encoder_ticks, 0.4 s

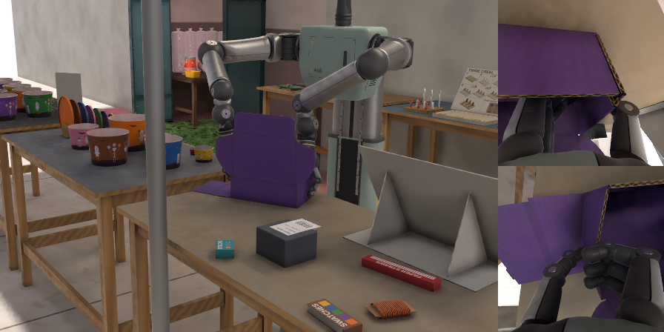R joints 89 30 -112 86 -58 8 47, 559 -128 46, -3 22 -98, -18 96 22, 0, tips 0 0 145, 23 11 108, 0 12 108, -23 11 108. L joints 90 16 -121 107 -72 -28 105, 499 120 30, 34 19 -92, -23 97 11, 17, tips 0 22 145, 23 -16 145, 0 -13 148, -23 -12 147. Torso joints 783. Base. Camera 2152 1115 625, -78 -58 -25, -60 80 1
3058,2391,772,3028,1394,2145,2580,0,0,0,145,23,11,108,0,12,108,-23,11,108,3077,2225,668,3260,1233,1726,3241,17,0,22,145,23,-16,145,0,-13,148,-23,-12,147,783,0,0,2048

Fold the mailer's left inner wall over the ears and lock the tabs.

3052,2379,766,3011,1387,2151,2579,0,0,1,144,23,11,108,0,12,108,-23,10,112,3080,2285,664,3306,1293,1683,3197,0,0,-8,130,23,-1,140,0,5,139,-23,8,137,782,0,0,2048
